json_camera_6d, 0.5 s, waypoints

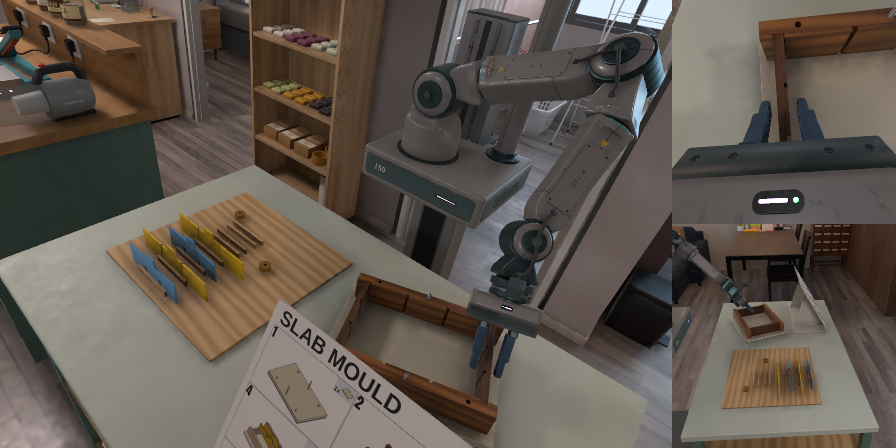R 258 242 720, -29 96 1, -93 -29 25, 30. Base. Camera 1454, 9 -80 -59
{"arm": {"position": [0.258, 0.242, 0.720], "rotation": [-0.239, -0.059, -0.969, -0.926, -0.287, 0.246], "gripper": 0.030}, "base": [0.000, 0.000, 0.000]}

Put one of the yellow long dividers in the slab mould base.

{"arm": {"position": [0.213, 0.171, 0.701], "rotation": [-0.357, -0.104, -0.928, -0.853, -0.369, 0.369], "gripper": 0.027}, "base": [0.000, 0.000, 0.000]}
